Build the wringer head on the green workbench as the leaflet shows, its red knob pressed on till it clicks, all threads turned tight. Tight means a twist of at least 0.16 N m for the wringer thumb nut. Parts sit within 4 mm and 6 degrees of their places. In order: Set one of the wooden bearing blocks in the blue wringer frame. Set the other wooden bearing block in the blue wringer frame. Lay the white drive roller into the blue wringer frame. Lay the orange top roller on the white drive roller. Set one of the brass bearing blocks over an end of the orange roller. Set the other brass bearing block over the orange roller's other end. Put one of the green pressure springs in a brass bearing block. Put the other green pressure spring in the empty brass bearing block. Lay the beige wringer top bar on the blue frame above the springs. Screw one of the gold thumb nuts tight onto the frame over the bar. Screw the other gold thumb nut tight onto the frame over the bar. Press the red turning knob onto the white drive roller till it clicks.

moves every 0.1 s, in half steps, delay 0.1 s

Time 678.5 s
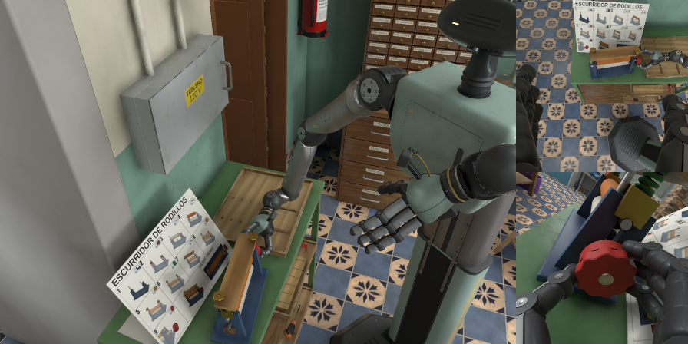C539 R486784486468512406422441519049t500470644i523529646m500537646r477527646e540705550 L551645392433567531543502590126t500576645i523426647m500426647r477426647e644627320

R503498500500500500500
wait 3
Rt500526491i500488498m500481497r500488497
Rt500513497i500494499m500491499r500494499
Rt500499500i500500501m500500501r500500501
Ri500501500m500501500r500501500
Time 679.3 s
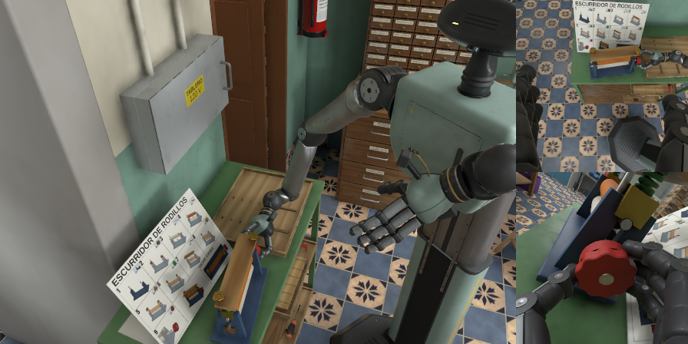C539 R486784486467512406422441520050t500469644i523529646m500537647r477527646e541706550 L550645392433567531543502590126t500576645i523426647m500426647r477426647e644627320

hold
R501498498t500501500i500501500m500501500r500501500
Rt500500499i500502500m500501500r500502500
Rt500495500i500506500m500505500r500506500
Rt500490500i500512500m500508499r500514499
Rt500487501m500508500r500514500
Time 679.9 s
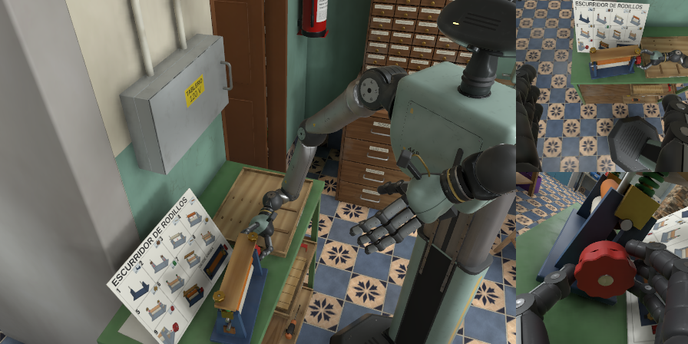C539 R486784486468512406422441519058t500465644i523534646m500541647r477532646e540705550 L551645392433567531543502590126t500576645i523426647m500426647r477426647e644627320

Rt500492501i500507501m500505500r500509500
Rm500501500
Rm500499500
R504498508m500498500
R508498520503498500500m500497500
R510498534m500497500
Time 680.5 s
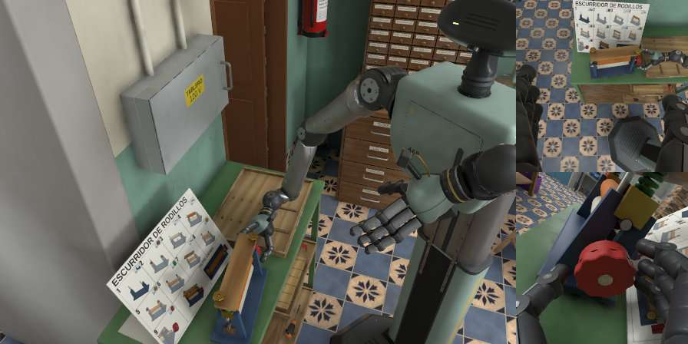C539 R486784486468512406421441519073t500455645i523543647m500546647r477543646e541705550 L551645392433567531543502590126t500576645i523426647m500426647r477426647e644627320

R511496547t500499500i500501500m500499500e522502518
R514486542504502501500t500496500i500504500m500503500r500504500e504472540
R517472532515506503500t500492500i500507500m500507500r500507500e464422561
R520466527522508503500t500493500m500506500e448396563
R525460530526510501500i500504500e456386562
